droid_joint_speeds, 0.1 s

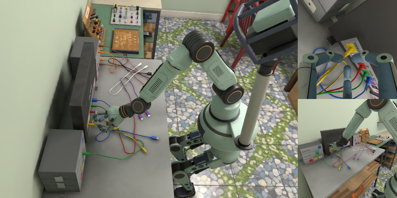R joints -19 23 112 52 -25 19, 603 139 93, 79 -5 -61, 28 -86 42, 22, tips 0 -19 133, 16 9 133, -17 10 133. Torso joints 171. Base. Camera 481 931 1123, -9 -68 -73, -100 4 9

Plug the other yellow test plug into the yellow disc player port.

[0.03, -0.21, 0.42, -1.08, -0.21, 0.46, 0.85, 0.000, 0.000, 0.000, 0.000, 0.000, 0.000, 0.000, 0.000, 0.000, 0.000, 0.000, 0.000, 0.00]
